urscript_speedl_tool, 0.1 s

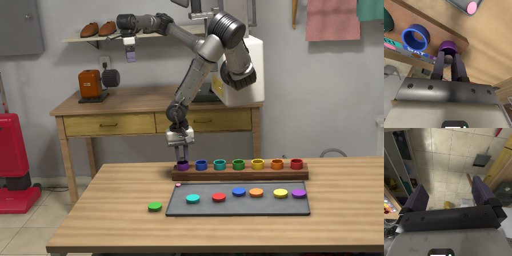R -332 432 2343, 0 100 0, -18 0 98, 94. L -92 677 1648, 0 100 0, -99 0 -15, 19. Base. Camera 763, -3 33 94, 100 8 0

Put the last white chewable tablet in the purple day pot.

speedl(in_tool([0.000, 0.000, 0.000, 0.00, 0.00, 0.00]), a=5) # right
rq_move(0) # right
speedl(in_tool([0.001, -0.011, 0.030, 0.00, 0.00, 0.00]), a=5) # left
rq_move(217) # left
set_base([0.000, 0.000, 0.00])
